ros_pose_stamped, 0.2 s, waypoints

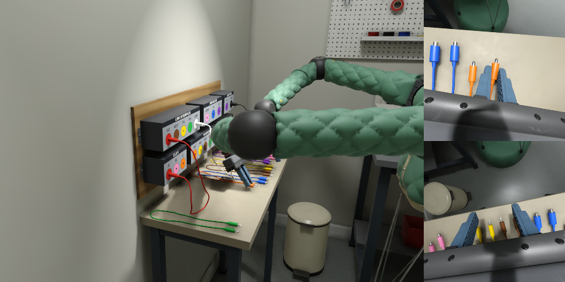R 600 -140 863, -36 0 -93, 0 100 0, 60. L 682 54 811, -57 8 -82, 17 99 -2, 12. Base. Camera 424 1116 1321, 34 -89 -30, -93 -36 1
right_pose: {position: {x: 0.6001, y: -0.1402, z: 0.8634}, orientation: {x: 0.001, y: -0.983, z: 0.002, w: 0.183}}
right_gripper: {position: 0.0595}
left_pose: {position: {x: 0.6822, y: 0.0536, z: 0.8109}, orientation: {x: -0.084, y: -0.950, z: -0.018, w: 0.299}}
left_gripper: {position: 0.0118}
base: {forward: 0.0000, left: 0.0000, turn_left: 0.000}

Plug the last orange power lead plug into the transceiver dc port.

right_pose: {position: {x: 0.5999, y: -0.1322, z: 0.8507}, orientation: {x: 0.001, y: -0.986, z: 0.000, w: 0.168}}
left_pose: {position: {x: 0.6731, y: 0.0829, z: 0.8309}, orientation: {x: -0.078, y: -0.956, z: 0.041, w: 0.280}}
left_gripper: {position: 0.0000}
base: {forward: 0.0001, left: -0.0001, turn_left: 0.000}
